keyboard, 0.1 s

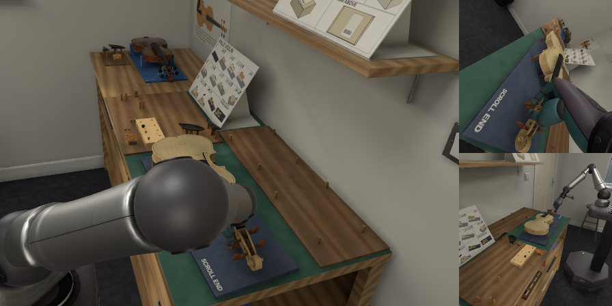R 49 676 726, 29 95 13, -43 1 90, 3, tips 15 34 124, 16 60 126, 6 43 74, -10 40 66, -21 39 60. Base. Camera 775, 4 52 86, 100 -8 0

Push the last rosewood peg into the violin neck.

> d1 f5
